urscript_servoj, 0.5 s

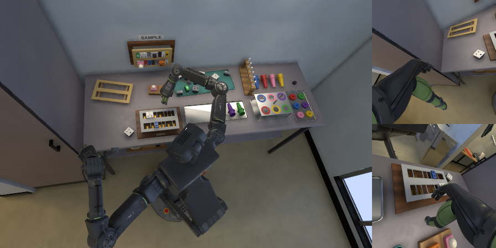R joints 95 51 -84 86 127 -87 -71, 456 -205 110, 2 0 -100, -32 95 -1, 56, tips 15 11 124, 24 82 125, 6 82 125, -10 41 65, -22 40 58. L joints 35 116 10 118 117 -84 30, 303 357 305, 0 0 -100, -100 0 0, 96, tips 15 12 123, 21 -106 124, 4 -106 125, -13 -107 122, -28 -104 102. Torso joints 334. Base. Camera -131 301 1377, 26 -35 -90, -63 -77 11
servoj([1.6588, 0.8874, -1.4639, 1.5089, 2.2186, -1.5235, -1.2369]) # right
rq_move(106) # right
set_thumb([0.015, 0.011, 0.124]) # right
set_index([0.024, 0.082, 0.125]) # right
set_middle([0.006, 0.082, 0.125]) # right
set_ring([-0.010, 0.041, 0.065]) # right
set_little([-0.022, 0.040, 0.058]) # right
servoj([0.6068, 2.0301, 0.1725, 2.0679, 2.0364, -1.4604, 0.5212]) # left
rq_move(0) # left
set_thumb([0.015, 0.012, 0.123]) # left
set_index([0.021, -0.106, 0.124]) # left
set_middle([0.004, -0.106, 0.125]) # left
set_ring([-0.013, -0.107, 0.122]) # left
set_little([-0.028, -0.104, 0.102]) # left
set_torso([0.334])
set_base([0.000, 0.000, 0.0000])

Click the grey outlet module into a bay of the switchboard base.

servoj([1.7001, 1.2681, -1.4938, 1.5584, 2.1332, -1.3927, -0.9848]) # right
set_middle([0.007, 0.082, 0.125]) # right
set_ring([-0.010, 0.040, 0.065]) # right
set_little([-0.021, 0.039, 0.060]) # right
servoj([0.6014, 2.0351, 0.1785, 2.0629, 2.0397, -1.4605, 0.5189]) # left
set_torso([0.333])
set_base([0.000, 0.000, -0.0001])
